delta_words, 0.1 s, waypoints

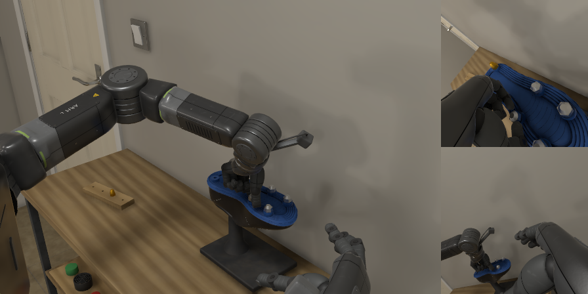R 82 429 560, -44 22 87, 84 -25 48, 96, tips 15 -12 123, 21 106 124, 4 106 125, -13 107 122, -28 104 102. L 33 581 955, 0 100 1, 24 1 -97, 11, tips 18 -29 106, 17 -65 107, 6 -44 74, -10 -40 66, -22 -39 59. Base. Camera 785, -2 43 90, 100 6 0

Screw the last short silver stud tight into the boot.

R right 0 tipaway 0 L near 1 cw 2 close 7t500495500i501505500m500500500r500500500l500500500 B499500500
